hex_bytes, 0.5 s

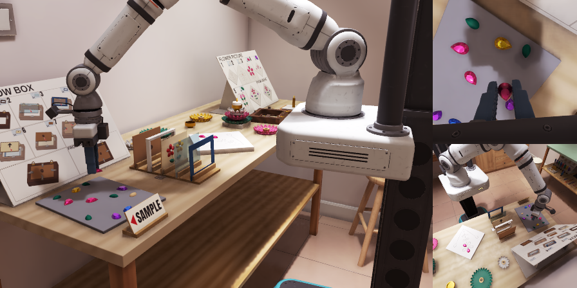R -316 367 952, 0 100 0, -4 0 100, 19. Base. Camera 1200, 0 31 95, 100 0 0

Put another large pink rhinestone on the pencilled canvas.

57ABB15428007F8667DA5800800800
